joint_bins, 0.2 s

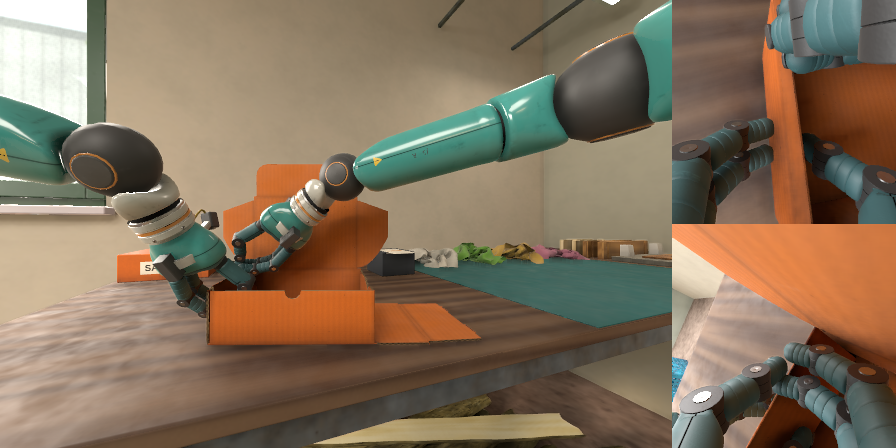R joints 120 39 -89 87 -85 25 -43, 586 165 92, 26 75 -61, 54 -63 -55, 0, tips 0 -6 144, 12 8 146, -12 -3 140. L joints 98 80 -75 129 -124 58 -11, 534 168 36, 54 -23 -81, -13 -97 18, 16, tips 0 18 144, 12 -15 145, -12 -14 145. Torso joints 367. Base. Head 0 0. Camera 182 0 162, 100 0 0, 0 -100 0

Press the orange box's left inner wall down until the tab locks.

127 128 128 128 127 127 128 0 128 128 128 128 128 128 128 128 128 128 128 128 128 128 128 128 1 128 128 128 128 128 128 128 128 128 128 128 128 128 128 128
